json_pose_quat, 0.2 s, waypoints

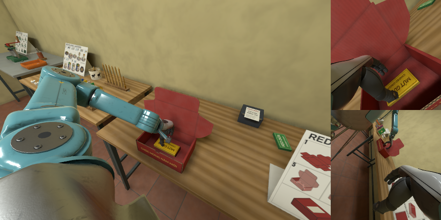R 330 -292 125, 33 15 -93, 24 94 24, 70, tips 15 4 124, 21 89 126, 4 89 125. L 399 404 85, 3 1 -100, -93 -36 -3, 62, tips 16 -8 124, 21 -85 126, 4 -85 126. Base. Head 51 38. Camera 122 68 596, 49 62 -61, 78 -62 0
{"right": {"position": [0.330, -0.292, 0.125], "rotation": [0.155, 0.140, 0.973, 0.099], "gripper": 0.070, "thumb": [0.015, 0.004, 0.124], "index": [0.021, 0.089, 0.126], "middle": [0.004, 0.089, 0.125]}, "left": {"position": [0.399, 0.404, 0.085], "rotation": [0.012, -0.825, 0.565, -0.007], "gripper": 0.062, "thumb": [0.016, -0.008, 0.124], "index": [0.021, -0.085, 0.126], "middle": [0.004, -0.085, 0.126]}, "base": [0.000, 0.000, 0.000], "head": [0.898, 0.660]}

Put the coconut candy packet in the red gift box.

{"right": {"position": [0.331, -0.292, 0.126], "rotation": [0.156, 0.138, 0.973, 0.098], "index": [0.021, 0.090, 0.126]}, "left": {"position": [0.398, 0.404, 0.123], "rotation": [0.011, -0.821, 0.571, -0.006], "thumb": [0.015, -0.008, 0.124], "index": [0.021, -0.086, 0.126], "middle": [0.005, -0.085, 0.126]}, "head": [0.896, 0.662]}
